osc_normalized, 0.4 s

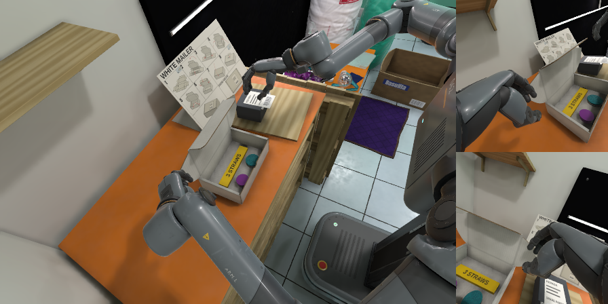R 580 -83 1104, 28 38 -88, 94 6 33, 28, tips 17 24 124, 25 69 124, 6 69 125, -15 69 121. L 593 287 1072, 1 -41 -91, -91 38 -18, 29, tips 17 -24 123, 26 -69 125, 6 -69 124, -15 -69 121. Camera 290 452 1641, 38 -44 -81, -86 -48 -14

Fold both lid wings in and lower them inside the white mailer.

[0.224, -0.093, 0.021, 0.115, 0.272, 0.058, 0.41, 0.000, 0.000, 0.000, 0.000, 0.000, 0.000, 0.000, 0.000, 0.000, 0.000, 0.000, 0.000, 0.170, 0.021, 0.159, -0.086, 0.093, 0.343, 0.41, 0.000, 0.000, 0.000, 0.000, 0.000, 0.000, 0.000, 0.000, 0.000, 0.000, 0.000, 0.000]
